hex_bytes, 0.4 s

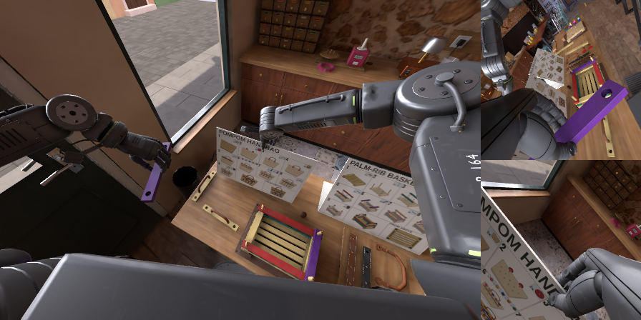R 94 480 430, -2 99 -10, 23 10 97, 0, tips 13 31 104, 21 42 106, 3 40 103, -10 40 101, -22 39 91. L -235 379 251, 1 100 0, -100 1 3, 22, tips 12 -21 104, 18 -56 105, 4 -55 105, -10 -55 102, -23 -52 92. Base. Camera 790, 0 80 60, 100 0 0

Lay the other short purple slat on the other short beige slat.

80980C8E98037DF729FFF8008008007FC816807800800800800800800800800800800800800800800800EA3800800800800800800800800800800800800800800800800800800
